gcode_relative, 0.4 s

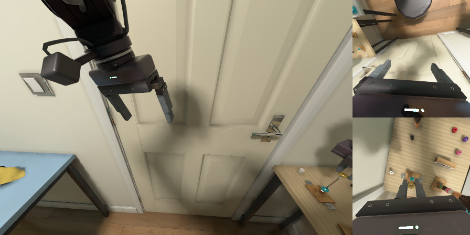R 311 -659 152, 3 -28 -96, -99 -11 0, 20. L 387 24 406, 13 -25 -96, 44 88 -17, 110. Base. Camera 142 -15 550, 84 -11 -53, -13 -99 0

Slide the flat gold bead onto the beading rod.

T1 G91 G1 X0.8 Y-0.5 Z-8.6 A0.0 B0.0 C0.0 S17.1
